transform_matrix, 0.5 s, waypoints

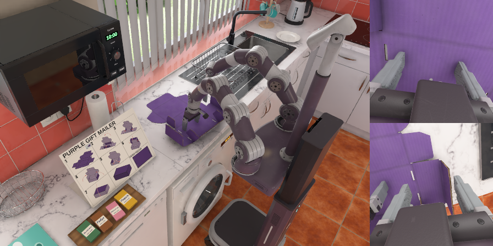R 536 -134 1036, 10 -15 -98, -2 -99 15, 80. L 524 47 926, 10 0 -99, -4 -100 0, 94. Base. Camera -305 1007 2137, 49 -54 -69, -72 -69 2
right matrix: 0.995 -0.016 0.102 0.536 0.000 -0.988 -0.153 -0.134 0.103 0.152 -0.983 1.036; gripper: 0.080
left matrix: 0.994 -0.037 0.103 0.524 -0.036 -0.999 -0.004 0.047 0.103 0.000 -0.995 0.926; gripper: 0.094
base: 0.000 0.000 0.000

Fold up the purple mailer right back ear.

right matrix: 0.999 -0.022 0.038 0.593 -0.024 -0.998 0.055 -0.134 0.036 -0.055 -0.998 0.964
left matrix: 0.994 -0.037 0.108 0.525 -0.037 -0.999 -0.005 0.047 0.108 0.001 -0.994 0.916
